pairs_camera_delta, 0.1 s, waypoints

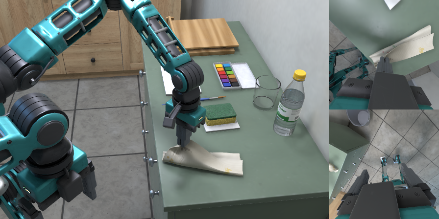R -170 175 607, -1 77 64, -62 50 -60, 94. L 52 84 960, -1 77 64, 77 42 -49, 2. Camera 1571, 1 -77 -64

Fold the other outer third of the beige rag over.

R: position x=+0 y=+0 z=+0 | L: position x=+0 y=+0 z=+0 rotation rx=-0.1 ry=+0.0 rz=+0.0 grip=+2
